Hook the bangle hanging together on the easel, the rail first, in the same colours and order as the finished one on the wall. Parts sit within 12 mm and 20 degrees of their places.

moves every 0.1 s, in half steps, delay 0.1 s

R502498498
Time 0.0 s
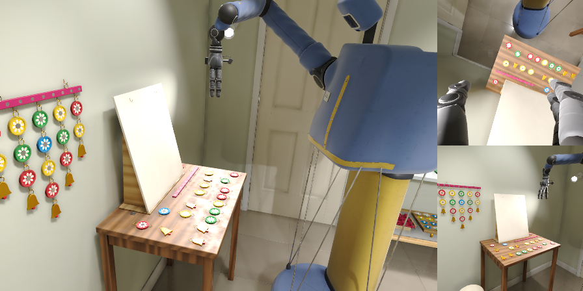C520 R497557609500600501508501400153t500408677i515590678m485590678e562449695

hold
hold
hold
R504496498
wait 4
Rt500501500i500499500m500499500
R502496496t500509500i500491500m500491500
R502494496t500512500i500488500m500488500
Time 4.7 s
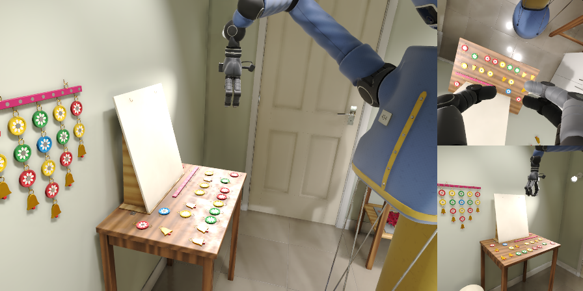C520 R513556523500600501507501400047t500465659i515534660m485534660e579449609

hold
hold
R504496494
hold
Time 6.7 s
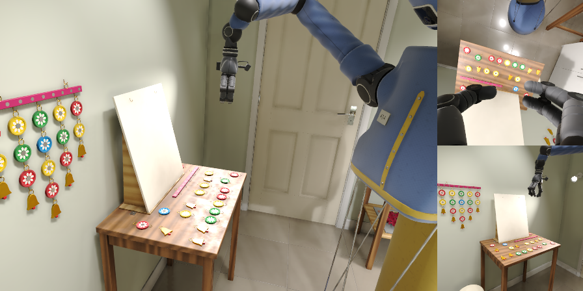C520 R510556542497600494495494400047t500465659i515534660m485534660e594449621

R499502542496508502500e533512529
R501504544494508502500e535514529
R503506548494508502500e539516533
R503506548494510502500e539516533
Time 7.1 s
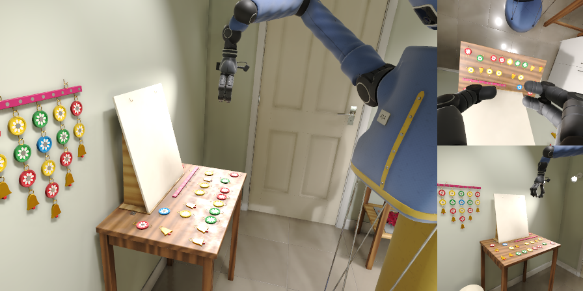C520 R509558551496599491490490401047t500465659i515534660m485534660e600451626

R503508548492510502500e539518531
R503512550492510502500e541520533
R505512548492510504500e541524533
R507514548492510504500e541526533
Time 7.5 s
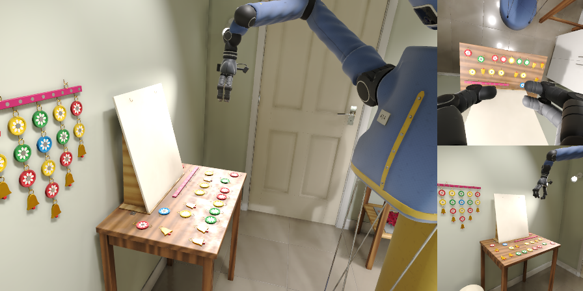C520 R509560562493599485483484403047t500465659i515534660m485534660e608454632

R509516548490508502500e541530533
R509520548490508502500e539532533
R509524548490510502500e539534533
R509526546490510502500e541536533
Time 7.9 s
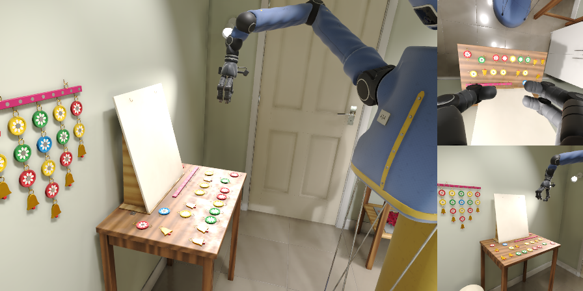C520 R510564573490597478477477406047t500465659i515534660m485534660e618459639

R509528542488510504500e541542533
R511532540488510504500e539544533
R511534538488508502500e537546533
R511538536488508502500e533548529
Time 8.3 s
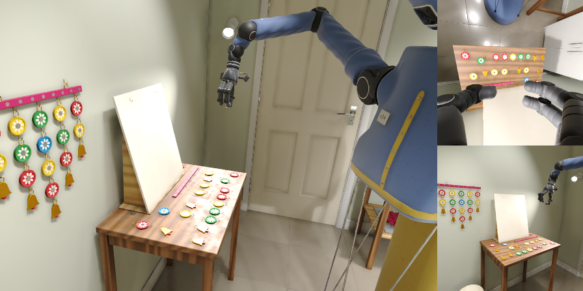C520 R512571583486595471470468410047t500465659i515534660m485534660e627467646

R511540532488508502500e535550529
R512544526486508502500e533554529
R512546522486506502500e531560529
R510550518486506504500e528560525
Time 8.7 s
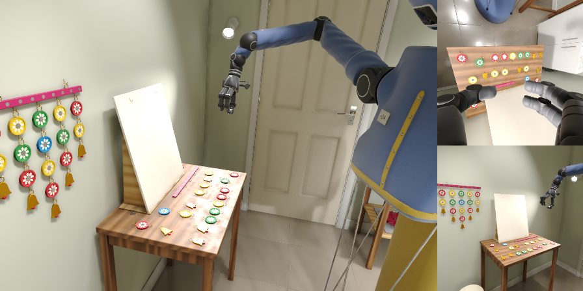C520 R514580590483591462466458416047t500465659i515534660m485534660e634477652

R508552514486506504500e524560524
R508550512486506504500
R504546512490504504500
R502544516494504504500e512556516
